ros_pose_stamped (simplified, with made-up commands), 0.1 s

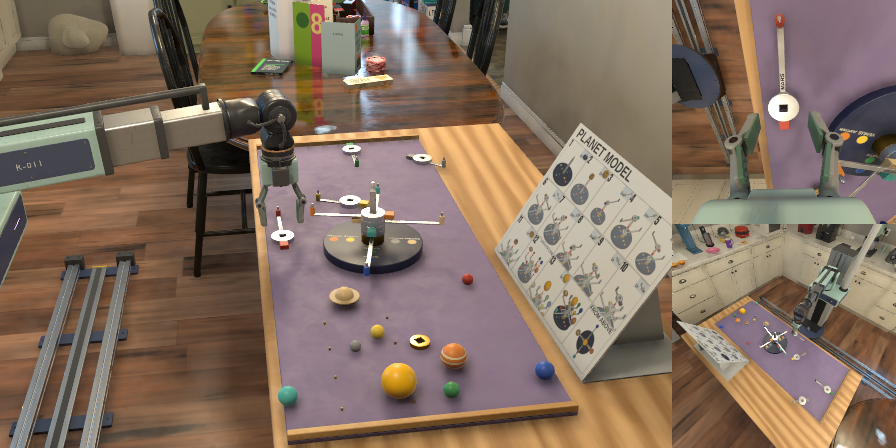R 676 102 60, 0 0 -100, 100 1 0, 62. Camera 594 -1371 819, 12 88 -47, 99 -14 -2
pose: {position: {x: 0.6760, y: 0.1018, z: 0.0604}, orientation: {x: 0.703, y: 0.711, z: 0.001, w: 0.001}}
gripper: {position: 0.0616}

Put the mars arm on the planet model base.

pose: {position: {x: 0.6747, y: 0.1024, z: 0.0294}, orientation: {x: 0.703, y: 0.711, z: 0.000, w: 0.001}}
gripper: {position: 0.0536}
